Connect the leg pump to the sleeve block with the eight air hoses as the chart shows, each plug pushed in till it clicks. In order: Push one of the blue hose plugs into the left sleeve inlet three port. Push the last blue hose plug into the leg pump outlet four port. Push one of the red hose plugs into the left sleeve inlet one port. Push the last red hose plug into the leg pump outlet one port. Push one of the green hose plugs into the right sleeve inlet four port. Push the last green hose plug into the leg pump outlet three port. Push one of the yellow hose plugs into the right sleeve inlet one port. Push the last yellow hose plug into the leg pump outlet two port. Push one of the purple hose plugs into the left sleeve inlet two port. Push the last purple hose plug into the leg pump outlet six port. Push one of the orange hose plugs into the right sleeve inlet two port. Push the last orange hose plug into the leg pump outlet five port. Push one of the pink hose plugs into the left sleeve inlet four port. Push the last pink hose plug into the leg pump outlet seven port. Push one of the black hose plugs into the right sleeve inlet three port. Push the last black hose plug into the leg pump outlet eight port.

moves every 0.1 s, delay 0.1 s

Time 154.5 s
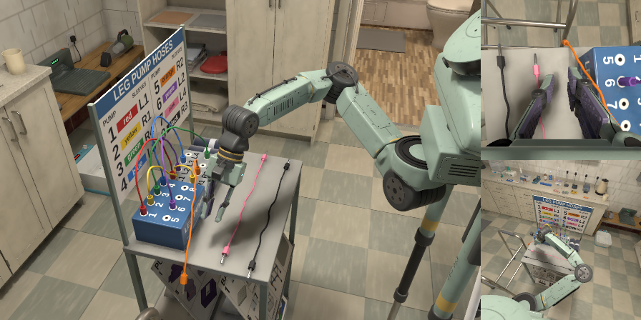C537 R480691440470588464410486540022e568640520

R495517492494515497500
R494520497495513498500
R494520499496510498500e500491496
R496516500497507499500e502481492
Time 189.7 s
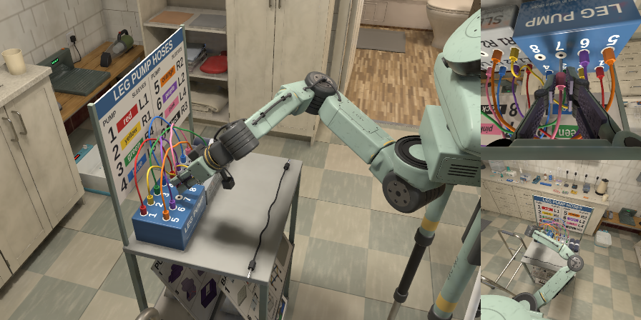C537 R459679459439573531456500410016e552644511

hold
hold
R499502500
R499505500
R500508500
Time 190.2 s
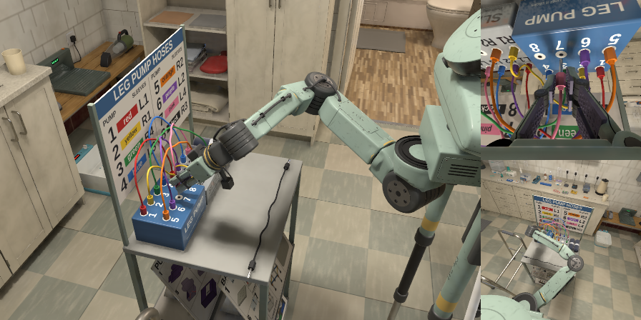C537 R459679459438573531456500410016e552644511

R500509500500500499500e499500499
R500508500498500496500
R500505500496500492500
R500503500494501487500
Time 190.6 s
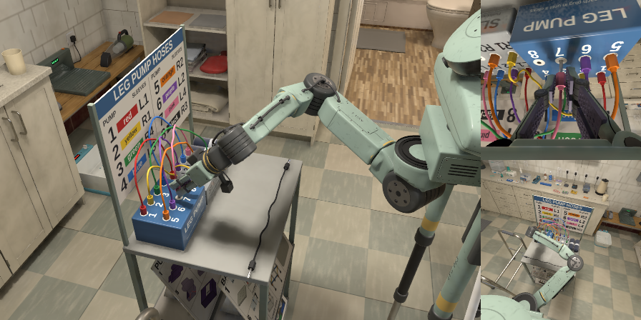C537 R459683459440574530456501410016e552645511

R499502500493501485500
R500502500493500484500
R500503500493500484500
R499503501493500484500e489501490
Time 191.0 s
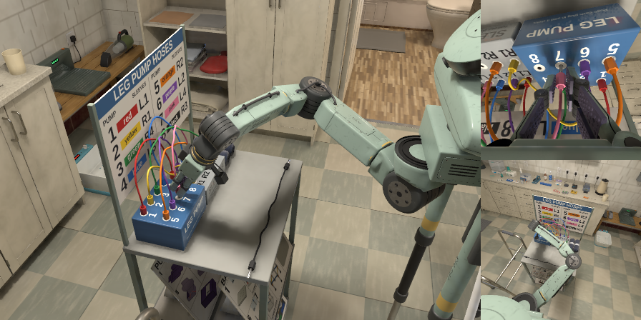C537 R458683459456587522455501410016e548646509

R499505501493500485500
R500508501494500489500
R500511500497500493500
R500513500499500496500
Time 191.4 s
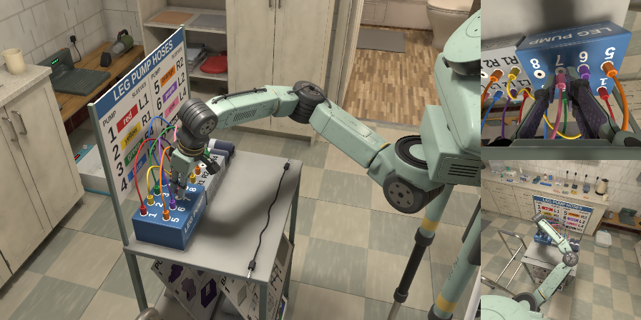C537 R458684460474596513456500410016e543647505

R500517500
R500520501
R500516501
R500512500
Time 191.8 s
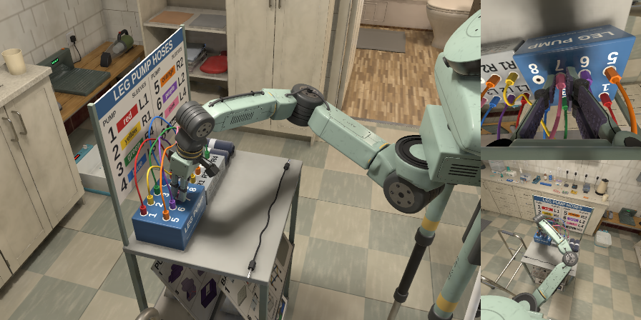C537 R458688459476596512456500410016e542649505

hold
hold
R500507500
R500502500500500498510
R500501500500500499506
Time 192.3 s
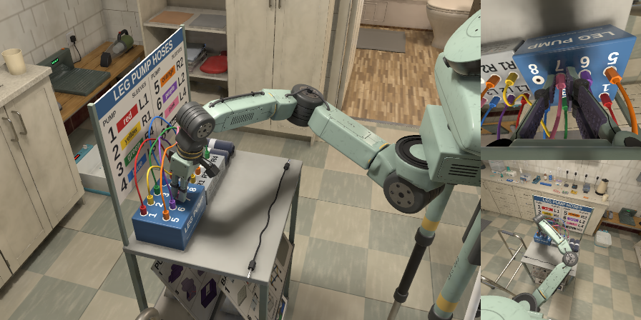C537 R458688459477596512456501410016e542650505

hold
hold
hold
R502498499
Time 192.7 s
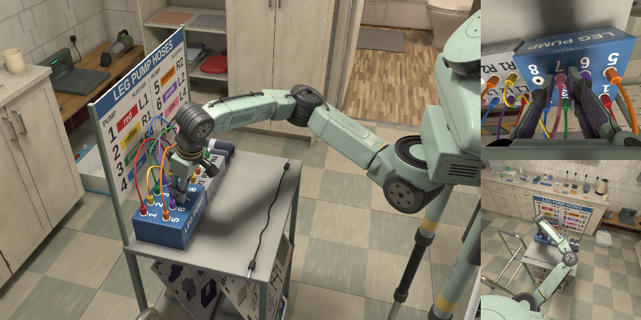C537 R458688459477597512456501410022e542650505

R506495498e503494501
R511491497500499499500e505492502
R515488496500497498500e505492502
R517488497500493496500
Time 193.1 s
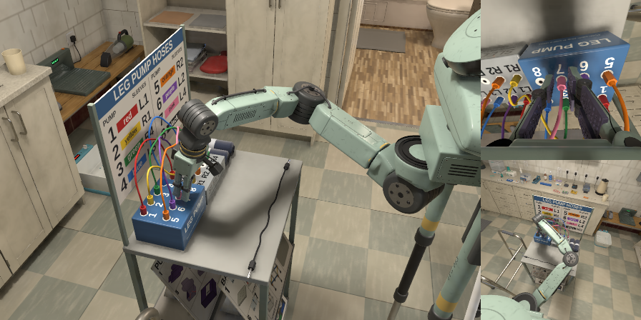C537 R462685458478597512457501410022e543648505

R518489500500490494500
R518491504501487493500
R517493507501485491500
R516494508501484490500e505493502
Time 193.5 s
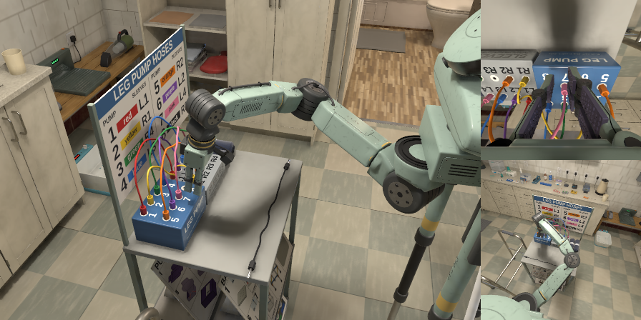C537 R469680459484598510473505404022e546646507

R516495509501484491500e509485502
R519496511501484491500e511487504
R521498514501483490500e509497506
R524502519501483490500e513498510
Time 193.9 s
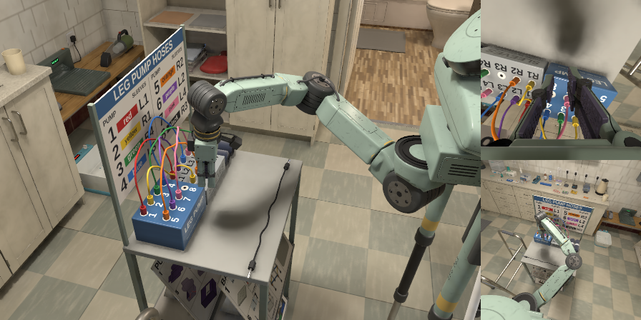C537 R477678463496600508498508400022e549642509

R526505523501483490500e520492512
R529506528501484490500e522494514
R530506529501484490500e523499515
R530507529501484490500e526493513
